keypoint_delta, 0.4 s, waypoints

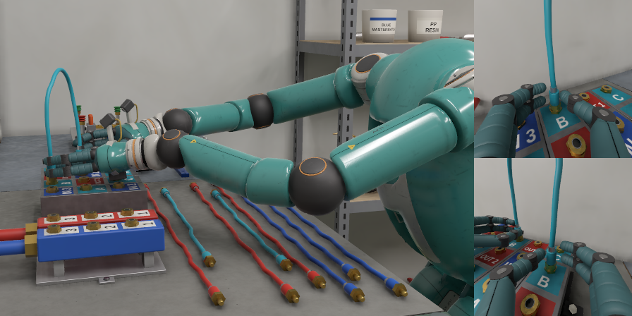R -324 266 1366, -79 14 -60, -61 -9 79, 23, tips 0 -20 145, 12 19 146, -12 20 146. L -344 269 1219, -98 16 9, 11 12 99, 20, tips 0 19 145, 12 -18 146, -12 -18 146. Base. Camera 395, 0 20 98, 100 0 0

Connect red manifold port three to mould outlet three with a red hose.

R583436553517598538520590528t500499500i500500500m500500500 L621437459538599486532588480t500500500i500500500m500499500 B500500500
